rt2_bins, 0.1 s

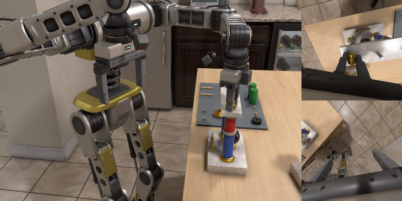R 393 -321 366, 0 0 -100, 0 -100 0, 110. L 518 7 232, 0 0 -100, -11 99 0, 24. Camera 886 -790 668, -59 68 -44, 76 65 -3

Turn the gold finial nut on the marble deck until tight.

0 128 128 128 128 128 128 0 128 128 128 128 128 128 221
